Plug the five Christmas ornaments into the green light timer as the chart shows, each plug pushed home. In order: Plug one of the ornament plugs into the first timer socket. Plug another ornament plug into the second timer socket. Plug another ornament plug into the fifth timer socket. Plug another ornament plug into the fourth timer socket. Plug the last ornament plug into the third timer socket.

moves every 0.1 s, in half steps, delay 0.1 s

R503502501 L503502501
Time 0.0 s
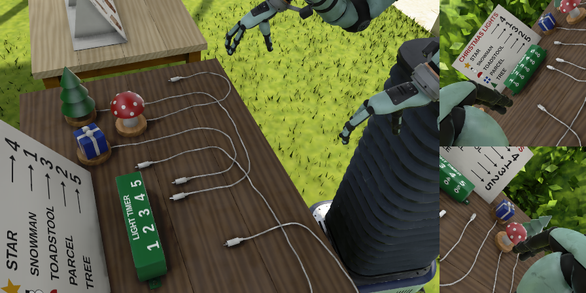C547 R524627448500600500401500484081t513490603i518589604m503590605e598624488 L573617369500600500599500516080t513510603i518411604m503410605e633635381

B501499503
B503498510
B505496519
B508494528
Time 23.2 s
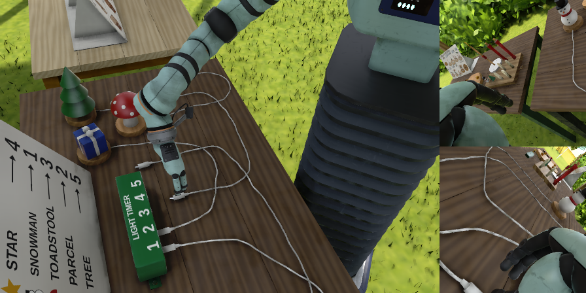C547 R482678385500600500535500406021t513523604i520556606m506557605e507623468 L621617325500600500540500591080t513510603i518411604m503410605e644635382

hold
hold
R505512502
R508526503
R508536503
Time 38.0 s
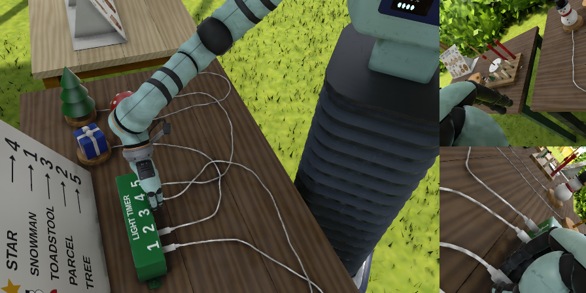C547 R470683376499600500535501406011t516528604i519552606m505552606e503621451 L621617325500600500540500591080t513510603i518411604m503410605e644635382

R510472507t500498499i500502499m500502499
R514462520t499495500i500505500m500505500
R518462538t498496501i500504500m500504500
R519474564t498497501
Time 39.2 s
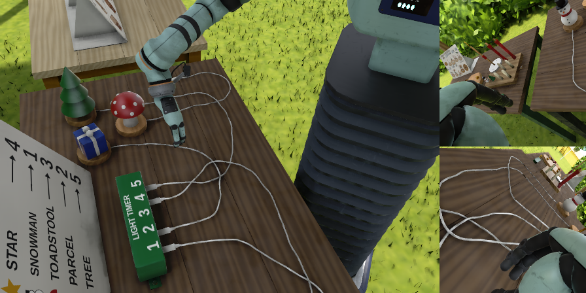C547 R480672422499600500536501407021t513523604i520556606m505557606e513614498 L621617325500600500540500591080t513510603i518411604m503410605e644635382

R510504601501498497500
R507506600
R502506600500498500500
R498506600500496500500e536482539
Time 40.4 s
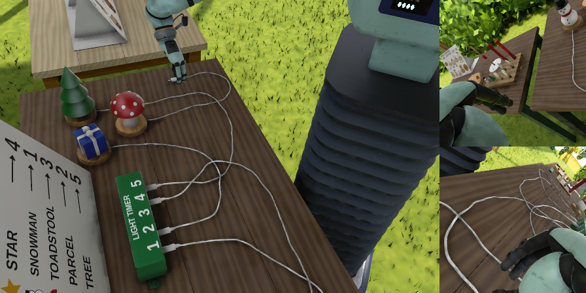C547 R474677489500600499541499409021t513523604i520556606m505557606e526603517 L621617325500600500540500591080t513510603i518411604m503410605e644635382

R487508572
R489506556
R492506539503498501500
R497504521
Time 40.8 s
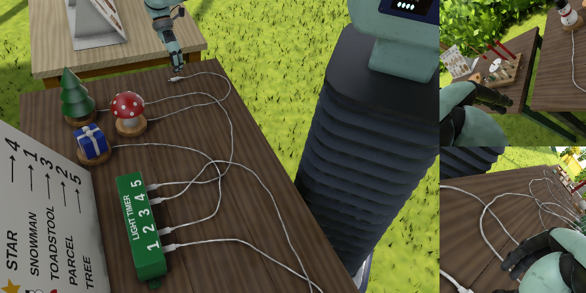C547 R472678502500600499542499409021t513523604i520556606m505557606e523603515 L621617325500600500540500591080t513510603i518411604m503410605e644635382

hold
hold
hold
hold
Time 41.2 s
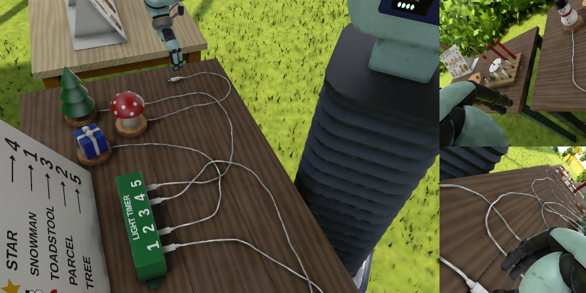C547 R471678503499600500542500409021t513523604i520556606m505557606e523603515 L621617325500600500540500591080t513510603i518411604m503410605e644635382

hold
R501502497
hold
R501502497
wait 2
R502514499
R502528499
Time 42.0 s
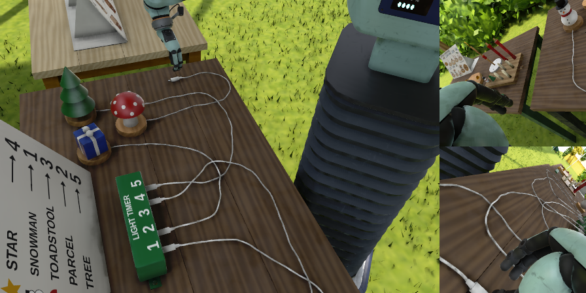C547 R471679503499600500542500409021t513523604i520556606m505557606e522604514 L621617325500600500540500591080t513510603i518411604m503410605e644635382

R502536499502498499500
R502540499502496499500
R502538499
R502532499
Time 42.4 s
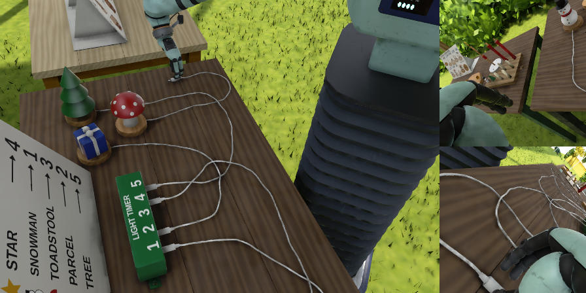C547 R471688503500600500544500410021t513523604i520556606m505557606e519608508 L621617325500600500540500591080t513510603i518411604m503410605e644635382

R502522499
R502516499
hold
hold
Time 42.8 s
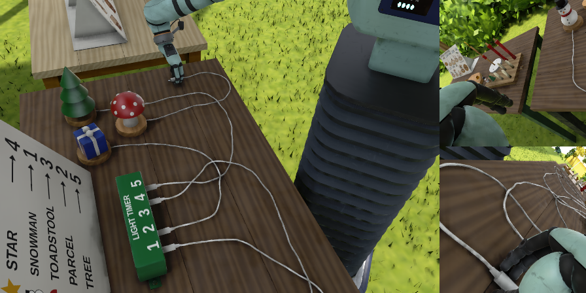C547 R472691503500600500544500410021t513523604i520556605m505557605e517610505 L621617325500600500540500591080t513510603i518411604m503410605e644635382

hold
Rt500503500i500497500m500497500
Rt500505500i500494500m500495500
Rm500495500
Rt500505500i499493500m500495500
Rt500504500i499493500m500495500
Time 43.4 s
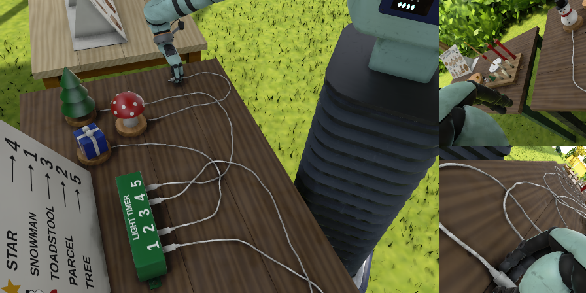C547 R472691503500600500544500410012t513527605i521552606m505552605e517610505 L621617325500600500540500591080t513510603i518411604m503410605e644635382

Rt500499500i500493500m500494500
Rt500504499i499496499m500498499
Rt501511496i499496497m500497497
Rt502517495i498495497m500496497
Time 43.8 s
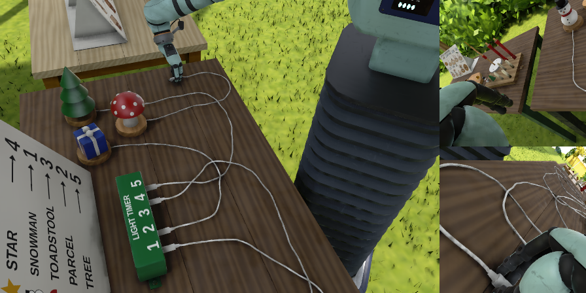C547 R472691503500600500544500410010t512526605i520548606m505549606e517610505 L621617325500600500540500591080t513510603i518411604m503410605e644635382

Ri499494497
Ri499492497m500494497
R501490497t501513495
R501476493
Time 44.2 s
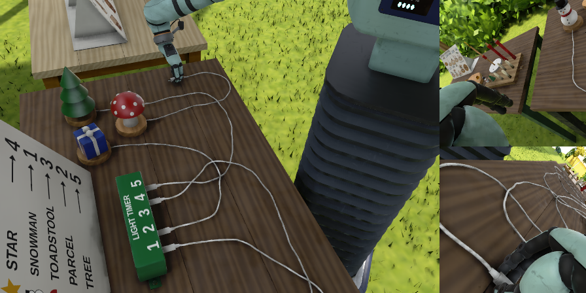C547 R472691503500600500544500410008t513529604i521549605m506550605e518610506 L621617325500600500540500591080t513510603i518411604m503410605e644635382

R504460489
R506448484
R510438469
R513432452
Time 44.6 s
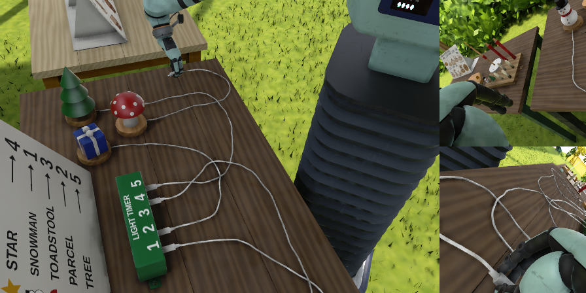C547 R472681500500600501544501410008t512529604i521549605m506550605e524603515 L621617325500600500540500591080t513510603i518411604m503410605e644635382

R517442432497502499500
R519456418
R520468411
R521476407499502498500t503514496i498493498
